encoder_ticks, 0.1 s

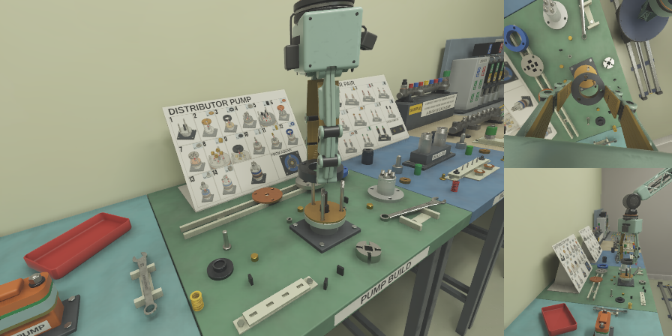R joints 33 26 100 0 55 140, 645 -398 170, 0 0 -100, -12 99 0, 84. Torso joints 9. Base. Camera 695 54 344, 17 -91 -37, -99 -15 -9
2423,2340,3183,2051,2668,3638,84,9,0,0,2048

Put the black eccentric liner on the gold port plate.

2432,2341,3191,2044,2657,3846,79,9,0,0,2048
